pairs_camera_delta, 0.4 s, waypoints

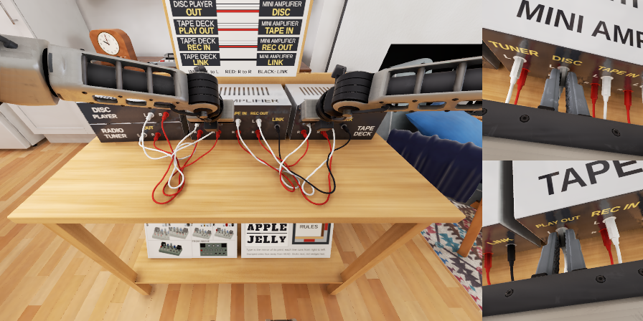R 205 -118 536, 0 3 100, 100 0 0, 11. L -74 -117 535, -1 3 100, 100 0 1, 10. Base. Head -1 41. Camera 344, 0 -76 -66

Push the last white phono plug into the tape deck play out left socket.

R: position x=-1 y=+0 z=+0 grip=+15 | L: position x=+0 y=+0 z=+0 rotation rx=+0.5 ry=+0.0 rz=+0.0 grip=+10 | head pan=+0.2 tilt=-0.1
